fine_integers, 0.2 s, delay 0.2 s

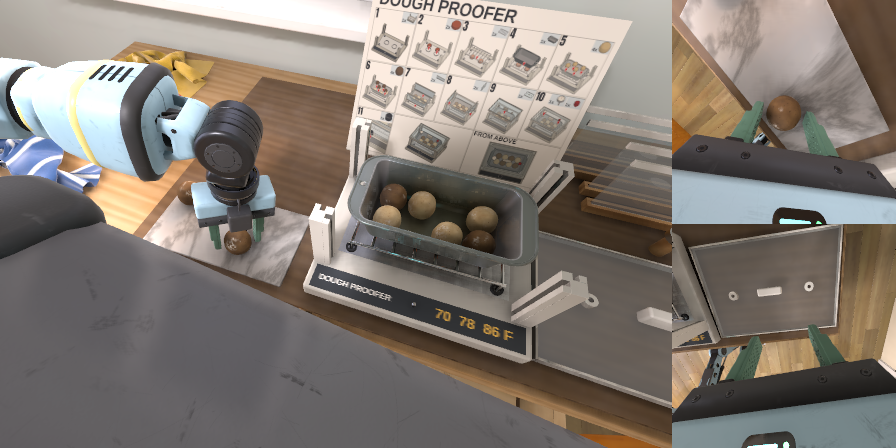R 432 -412 214, 10 2 -100, 18 -98 0, 66. L 347 295 44, -16 16 -97, 69 -69 -22, 56. Base. Head 24 57. Camera 168 28 502, 50 22 -84, 40 -91 0
43249,-41163,21428,-31142,-2856,-1539,6554,34748,29534,4440,-27051,-11268,1321,5616,0,0,0,4163,9905

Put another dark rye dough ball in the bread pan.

43243,-41163,21418,-31143,-2854,-1535,6554,34743,29525,4447,-27053,-11266,1324,4916,2,2,2,4150,9902
